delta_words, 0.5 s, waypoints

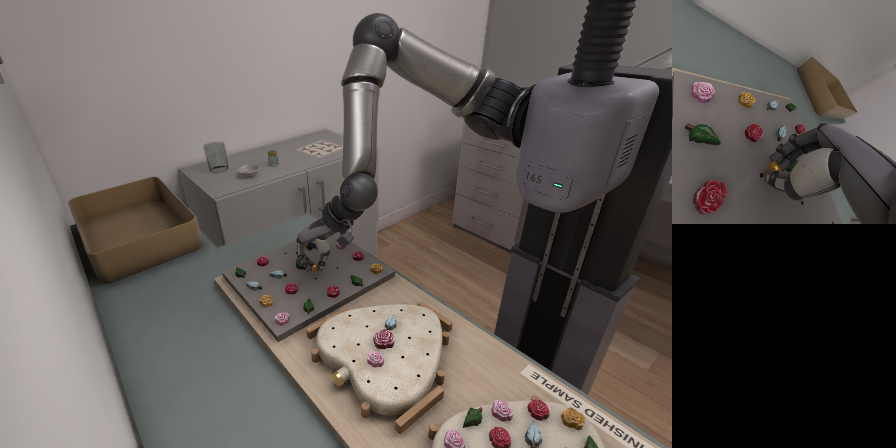R -68 494 673, 1 100 0, -95 1 32, 8, tips 13 30 104, 20 51 106, 6 50 105, -9 34 51. Base. Camera 569, -2 51 86, 100 5 0

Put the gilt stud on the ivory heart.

R right 34 up 22 near 111 ccw 25 close 8t501513496i499493498m499495497r500501497 B500500500
